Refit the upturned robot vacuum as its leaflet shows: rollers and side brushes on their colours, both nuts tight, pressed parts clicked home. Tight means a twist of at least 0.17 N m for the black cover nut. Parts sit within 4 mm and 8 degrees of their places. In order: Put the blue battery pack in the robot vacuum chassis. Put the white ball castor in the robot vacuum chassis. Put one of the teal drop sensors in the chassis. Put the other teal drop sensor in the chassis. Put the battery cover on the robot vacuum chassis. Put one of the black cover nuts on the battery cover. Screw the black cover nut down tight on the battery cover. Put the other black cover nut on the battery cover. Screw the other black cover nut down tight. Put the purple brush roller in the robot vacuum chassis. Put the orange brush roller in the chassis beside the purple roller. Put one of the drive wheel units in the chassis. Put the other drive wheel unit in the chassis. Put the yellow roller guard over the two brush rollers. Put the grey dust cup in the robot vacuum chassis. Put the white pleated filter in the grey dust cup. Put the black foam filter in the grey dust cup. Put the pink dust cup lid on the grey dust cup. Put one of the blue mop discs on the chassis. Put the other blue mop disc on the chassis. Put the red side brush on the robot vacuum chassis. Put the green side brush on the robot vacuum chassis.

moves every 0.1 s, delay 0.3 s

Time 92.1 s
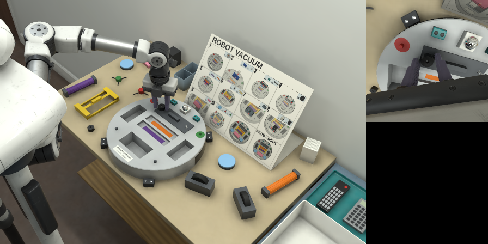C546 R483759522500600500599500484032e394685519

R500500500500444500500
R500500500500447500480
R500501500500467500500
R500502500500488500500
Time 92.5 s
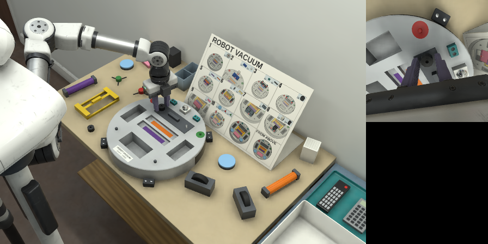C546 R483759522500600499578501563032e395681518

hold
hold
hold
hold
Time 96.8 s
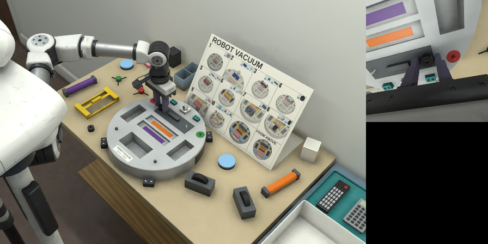C546 R482759522500600499425501566032e393696521

R500500500500444500500
R499500500500443499500
R500500500500443499500e500499500
R500500500500444500500
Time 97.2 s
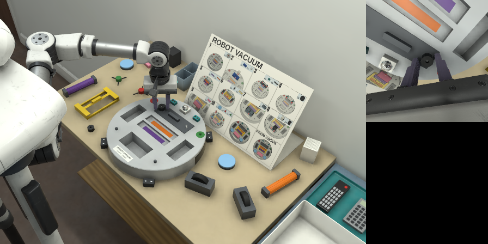C546 R483759522500600499401500487032e393694521

R500500500499444500500
R500500500500443500500
R500500500500443500500
R500500500500444500500
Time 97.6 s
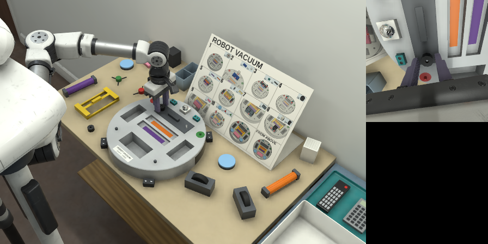C546 R483759522500600500444500417032e393693520

R500500500500444499500
R500500500500444500500
R500500500500443500500
R500500500500443500500
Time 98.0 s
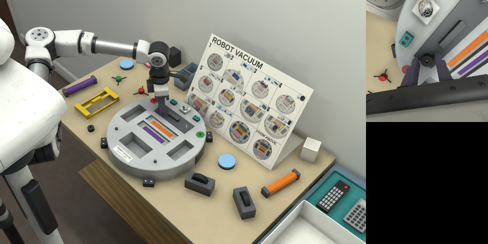C546 R483759522500600500525500403032e393690520

R500500500500444500500
R500499500500444500500
R500499500500443499500
R500500500500443500500
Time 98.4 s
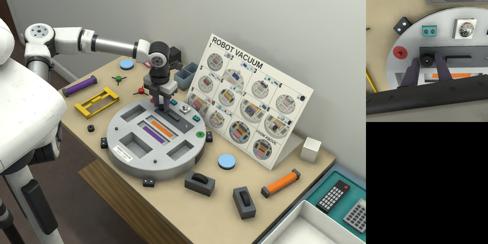C546 R483759522500600500589500454032e394686519

R500500500500444500500
R500500500500444500500
R500500500500447500480
R500501500500467500500
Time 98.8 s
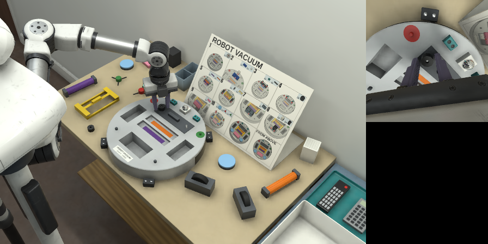C546 R483759522500600500593500537032e395682519

R500502500500488499500e499503500
hold
hold
hold
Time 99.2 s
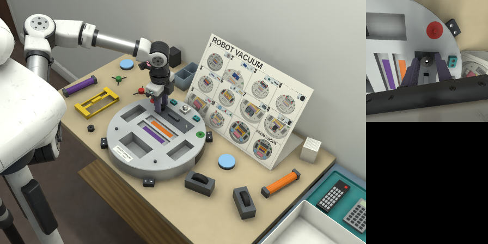C546 R483759522499600500548500588032e396678518

hold
hold
R500500500500522500500
R500500500500545501500
R500500500500553501500
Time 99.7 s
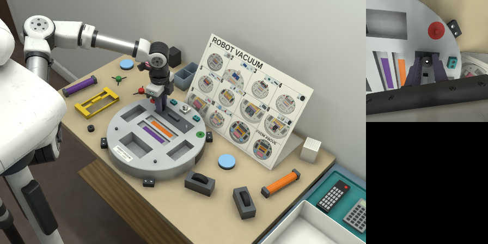C546 R483760522500600500546500589023e395679518

R500500500500553500500
R500500500500553500500
R500500500500553500500
R500500500500553500500
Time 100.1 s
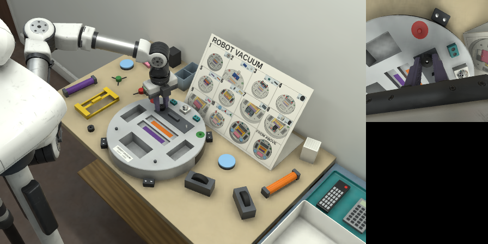C546 R483760522500600500589500545023e395681518

R500500500500553500500
R500500500500553500500
R500500500500553500500
R500500500500554500500
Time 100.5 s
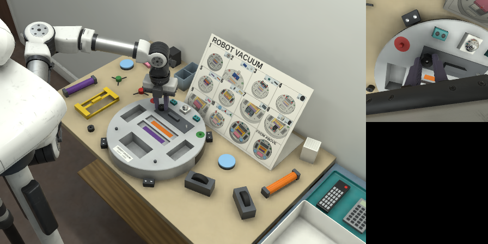C546 R483760522500600500595500468022e394685519

R500500500501554500500
R500500500501553500500
R500500500500553500500
R500500500500553500500e499509501
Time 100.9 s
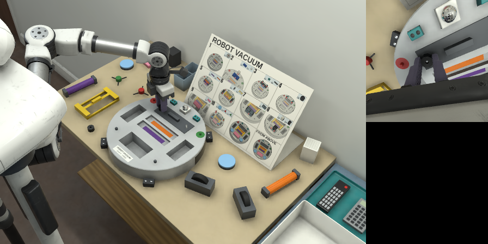C546 R483760522500600499543499410022e393688520

R500500500500551500500
R500500500500539500500
R500500500500525500500
R500500500500518500500
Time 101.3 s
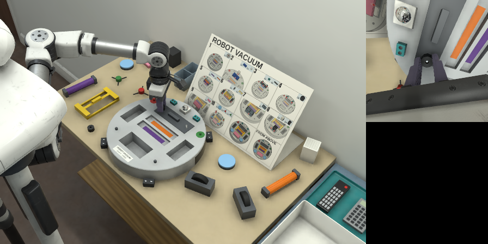C546 R483760522500600499466499406022e393691520

R500500500500518500500
R500500500500518500500
R500500500500518500500
R500500500500519500500
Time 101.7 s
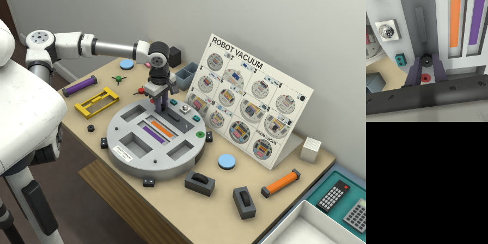C546 R483760522500600499433499426022e393693520

R500500501500522500500
R500500501500523500500
R500500500501523500500
R500500500501523500500
